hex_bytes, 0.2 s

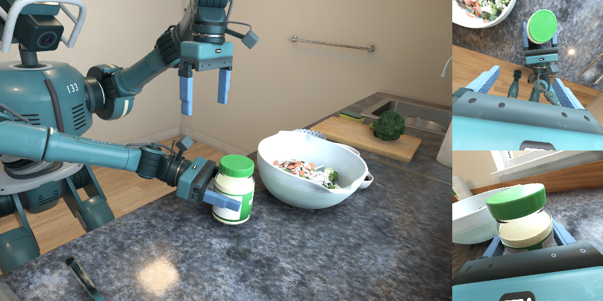R 54 345 544, 95 16 -25, -25 0 -97, 81. L -29 175 615, 1 100 0, -56 0 -83, 110. Camera 410, 3 41 91, 100 -8 0

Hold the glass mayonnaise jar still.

8598DE9C98008008005AE77B7DC701800800800004
